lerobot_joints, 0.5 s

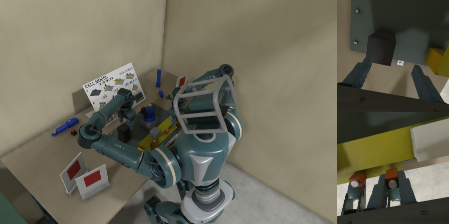R joints 129 34 -110 127 -62 74 68, 315 -98 152, 0 0 -100, 27 -96 0, 19. L joints 117 40 -104 103 -70 89 -15, 441 160 168, 1 0 -100, -97 -26 -1, 70. Torso joints 291. Base. Camera -337 567 1029, 55 -51 -65, -62 -78 9
{"right_j1.pos": 129.4, "right_j2.pos": 33.9, "right_j3.pos": -110.4, "right_j4.pos": 126.7, "right_j5.pos": -61.7, "right_j6.pos": 74.4, "right_j7.pos": 67.6, "right_grip.pos": 17, "left_j1.pos": 116.8, "left_j2.pos": 39.8, "left_j3.pos": -104.2, "left_j4.pos": 103.2, "left_j5.pos": -69.7, "left_j6.pos": 88.7, "left_j7.pos": -14.6, "left_grip.pos": 64, "t1.pos": 290.9, "forward.pos": 0.0, "left.pos": 0.0, "turn_left.pos": 0.0}

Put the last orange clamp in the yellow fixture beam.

{"right_j1.pos": 128.2, "right_j2.pos": 33.5, "right_j3.pos": -111.4, "right_j4.pos": 127.1, "right_j5.pos": -63.5, "right_j6.pos": 73.2, "right_j7.pos": 68.2, "right_grip.pos": 14, "left_j1.pos": 116.8, "left_j2.pos": 39.8, "left_j3.pos": -104.2, "left_j4.pos": 103.2, "left_j5.pos": -69.7, "left_j6.pos": 88.7, "left_j7.pos": -14.6, "left_grip.pos": 64, "t1.pos": 291.0, "forward.pos": 0.0, "left.pos": -0.1, "turn_left.pos": 0.0}
